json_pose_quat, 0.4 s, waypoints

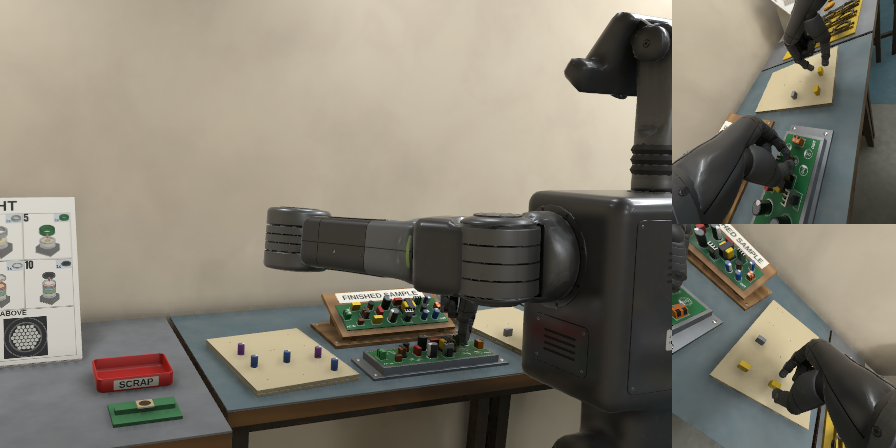R 463 -240 845, 0 0 -100, 99 14 0, 9, tips 14 30 125, 15 64 126, 6 44 74, -10 40 66, -21 39 60. L 450 -21 846, 4 -3 -100, -73 69 -5, 0, tips 16 -37 124, 17 -57 125, 7 -45 63, -10 -42 56, -22 -42 51. Camera -658 727 1301, 90 -38 -19, -38 -92 6
{"right": {"position": [0.463, -0.240, 0.845], "rotation": [0.000, -0.658, -0.753, 0.000], "gripper": 0.009, "thumb": [0.014, 0.030, 0.125], "index": [0.015, 0.064, 0.126], "middle": [0.006, 0.044, 0.074], "ring": [-0.010, 0.040, 0.066], "little": [-0.021, 0.039, 0.060]}, "left": {"position": [0.450, -0.021, 0.846], "rotation": [0.010, -0.396, 0.918, -0.021], "gripper": 0.000, "thumb": [0.016, -0.037, 0.124], "index": [0.017, -0.057, 0.125], "middle": [0.007, -0.045, 0.063], "ring": [-0.010, -0.042, 0.056], "little": [-0.022, -0.042, 0.051]}}

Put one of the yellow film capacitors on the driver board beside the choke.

{"right": {"position": [0.462, -0.239, 0.831], "rotation": [0.000, -0.657, -0.754, -0.001]}, "left": {"position": [0.451, -0.021, 0.839], "thumb": [0.018, -0.052, 0.119], "index": [0.019, -0.042, 0.119], "ring": [-0.011, -0.042, 0.056]}}
